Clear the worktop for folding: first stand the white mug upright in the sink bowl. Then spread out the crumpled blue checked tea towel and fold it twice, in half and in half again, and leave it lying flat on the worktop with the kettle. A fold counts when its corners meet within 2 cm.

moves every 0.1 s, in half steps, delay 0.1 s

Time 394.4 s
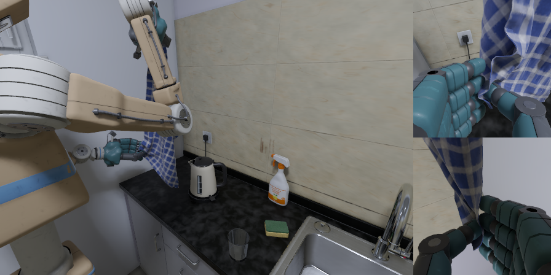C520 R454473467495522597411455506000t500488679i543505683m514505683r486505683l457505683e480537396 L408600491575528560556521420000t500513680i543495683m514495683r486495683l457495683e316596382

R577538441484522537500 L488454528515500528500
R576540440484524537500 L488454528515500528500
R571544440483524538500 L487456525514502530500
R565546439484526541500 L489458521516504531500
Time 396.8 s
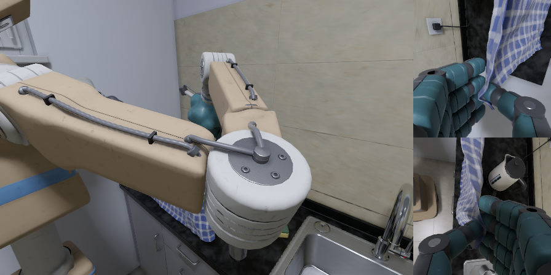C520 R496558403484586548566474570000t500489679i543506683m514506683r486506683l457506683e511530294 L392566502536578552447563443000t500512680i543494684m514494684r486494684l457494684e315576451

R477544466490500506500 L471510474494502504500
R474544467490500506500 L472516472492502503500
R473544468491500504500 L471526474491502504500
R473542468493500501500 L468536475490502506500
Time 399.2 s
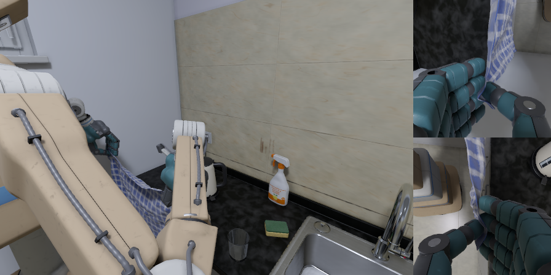C520 R477597384481592535567486573000t500489679i543506683m514506683r486506683l457506683e487563283 L371597484522592533437539433000t500511680i543494684m514494684r486494684l457494684e297583430

L496496498
hold
hold
hold
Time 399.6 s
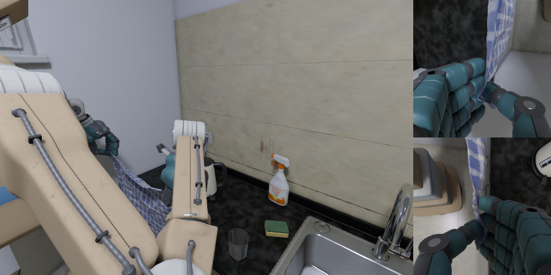C520 R477597384481592535567486573000t500489679i543506683m514506683r486506683l457506683e487562283 L371597484522592533437539433000t500511680i543494684m514494684r486494684l457494684e297583430

hold
hold
hold
hold
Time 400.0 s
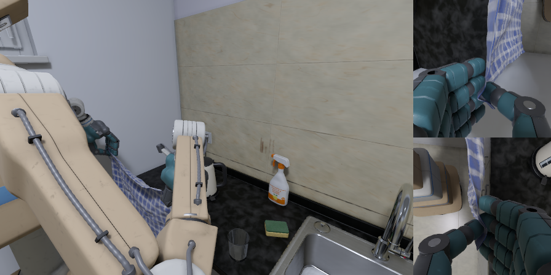C520 R477597384481592535567486573000t500489679i543506683m514506683r486506683l457506683e487562283 L371597484522592533437539433000t500511680i543494684m514494684r486494684l457494684e297583430

hold
hold
hold
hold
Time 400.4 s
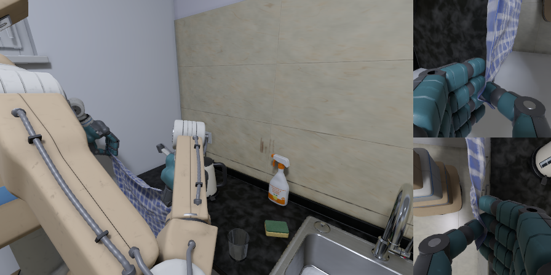C520 R477597384481592535567486573000t500489679i543506683m514506683r486506683l457506683e487562283 L371597484522592533437539433000t500511680i543494684m514494684r486494684l457494684e297583430

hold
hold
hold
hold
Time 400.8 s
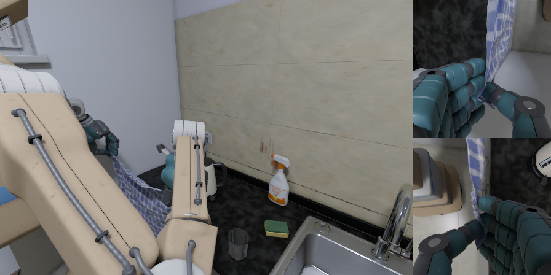C520 R477597384481592535567486573000t500489679i543506683m514506683r486506683l457506683e487562283 L371597484522592533437539433000t500511680i543494684m514494684r486494684l457494684e297583430

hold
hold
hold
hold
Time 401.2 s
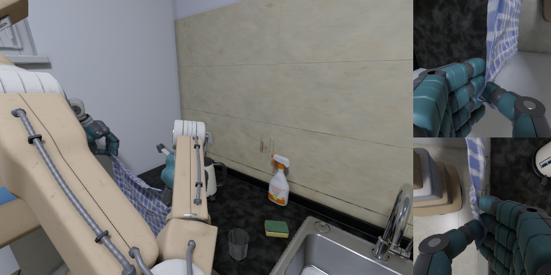C520 R477597384481592535567486573000t500489679i543506683m514506683r486506683l457506683e487562283 L371597484522592533437539433000t500511680i543494684m514494684r486494684l457494684e297583430

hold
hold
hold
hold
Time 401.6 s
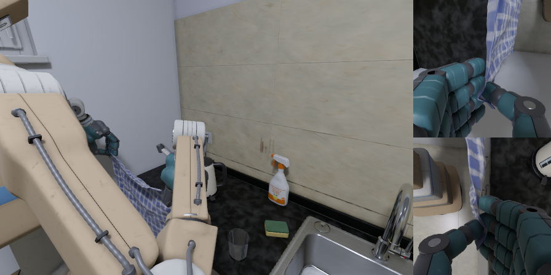C520 R477597384481592535567486573000t500489679i543506683m514506683r486506683l457506683e487562283 L371597484522592533437539433000t500511680i543494684m514494684r486494684l457494684e297583430

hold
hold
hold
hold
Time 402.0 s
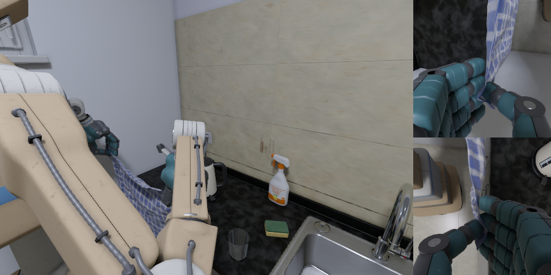C520 R477597384481592535567486573000t500489679i543506683m514506683r486506683l457506683e487562283 L371597484522592533437539433000t500511680i543494684m514494684r486494684l457494684e297583430

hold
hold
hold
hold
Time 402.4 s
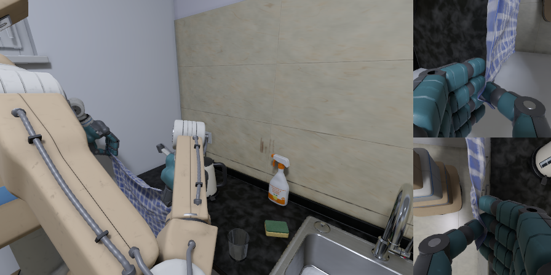C520 R477597384481592535567486573000t500489679i543506683m514506683r486506683l457506683e487562283 L371597484522592533437539433000t500511680i543494684m514494684r486494684l457494684e297583430

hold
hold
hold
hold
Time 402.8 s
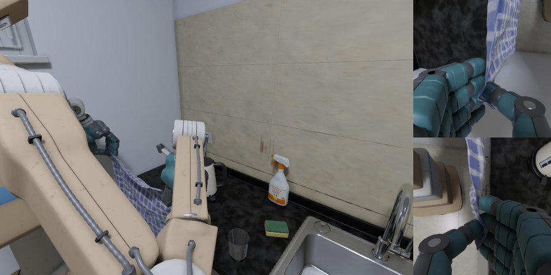C520 R477597384481592535567486573000t500489679i543506683m514506683r486506683l457506683e487562283 L371597484522592533437539433000t500511680i543494684m514494684r486494684l457494684e297583430

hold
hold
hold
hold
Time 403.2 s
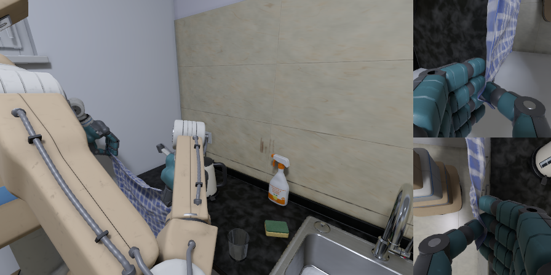C520 R477597384481592535567486573000t500489679i543506683m514506683r486506683l457506683e487562283 L371597484522592533437539433000t500511680i543494684m514494684r486494684l457494684e297583430

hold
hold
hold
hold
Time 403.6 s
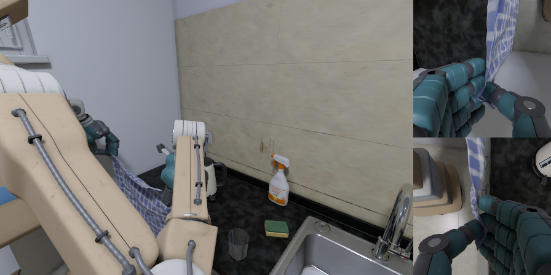C520 R477597384481592535567486573000t500489679i543506683m514506683r486506683l457506683e487562283 L371597484522592533437539433000t500511680i543494684m514494684r486494684l457494684e297583430

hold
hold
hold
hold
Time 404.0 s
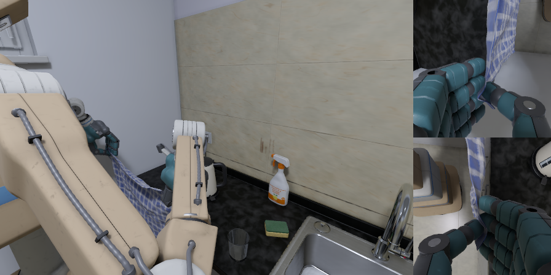C520 R477597384481592535567486573000t500489679i543506683m514506683r486506683l457506683e487562283 L371597484522592533437539433000t500511680i543494684m514494684r486494684l457494684e297583430

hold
R504494506501502498500 L505494507
R512492515500502496500 L513492518501502498500
R526492529501500494500 L525488531503502495500
R536490543503502490500 L536484543504500493500
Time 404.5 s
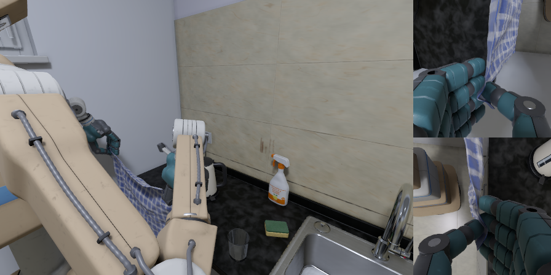C520 R479596387483592535567484572000t500489679i543506683m514506683r486506683l457506683e487566288 L373596487523591533437540433000t500511680i543494684m514494684r486494684l457494684e300583433

R541488548504502488500 L541482548502502492500
R541488548502502487500 L541480548501502494500
R540488545502502487500 L539480547503502495500
R538486544502502487500 L540482545504502493500
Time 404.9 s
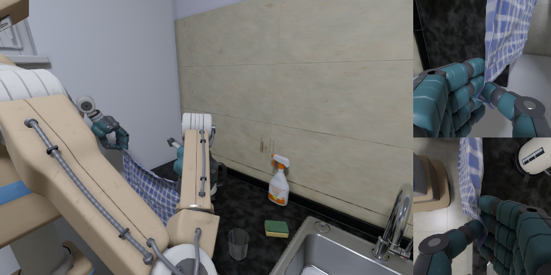C520 R489594398491592537567478571000t500489679i543506683m514506683r486506683l457506683e487573302 L383593498528590534439544434000t500511680i543494684m514494684r486494684l457494684e309581441

R535488538503502490500 L535486538
R528492532502502492500 L528488532502500496500
R526492529500502491500 L526488529
R526492529500502491500 L526490529
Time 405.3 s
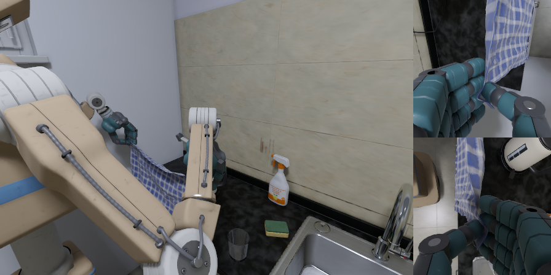C520 R497593406497592538566473570000t500489679i543506683m514506683r486506683l457506683e487577313 L391590507530589535440546435000t500511680i543494684m514494684r486494684l457494684e317580446

R527492530500502491500 L526492529501502498500
R527492530500502491500 L527492530
R526492529499502493500 L527490532
R526494529499502493500 L525490531501500498500
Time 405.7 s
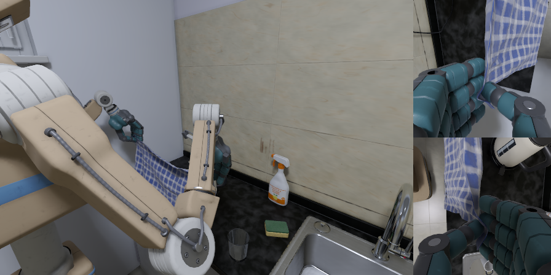C520 R503592414503593538565469570000t500489679i543506683m514506683r486506683l457506683e486578323 L397589514531589534439546436000t500512680i543494684m514494684r486494684l457494684e325578450

R526496529500502491500 L526494529
R524500528500502491500 L525500526
R522512523499504493500 L522512523500500500500
R518524518 L519524521497500501500
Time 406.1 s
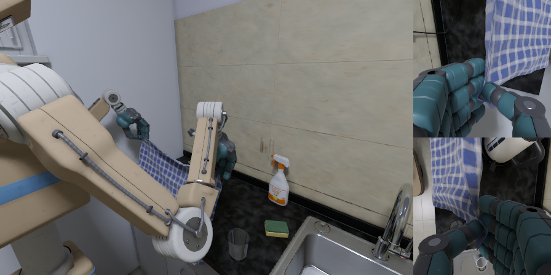C520 R509592420509593537564467569000t500489679i543506683m514506683r486506683l457506683e484579331 L403589521532589534440547435000t500511680i543494684m514494684r486494684l457494684e331577453

R514528516497502496500 L518528518496502503500
R514528516497502496500 L514530516498500504500
R514530516498502495500 L514532516499500502500
R513530514498502495500 L515532514499500502500
